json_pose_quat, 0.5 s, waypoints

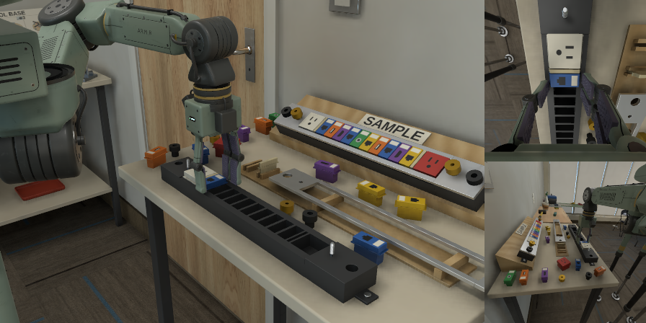R 502 -52 49, 0 0 -100, 100 0 0, 54. Base. Camera 51 -738 438, 55 73 -40, 80 -60 -2
{"arm": {"position": [0.502, -0.052, 0.049], "rotation": [0.000, 0.707, 0.707, -0.001], "gripper": 0.054}, "base": [0.000, 0.000, 0.000]}

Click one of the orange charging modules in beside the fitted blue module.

{"arm": {"position": [0.501, -0.028, 0.083], "rotation": [0.001, 0.566, 0.825, -0.001]}}
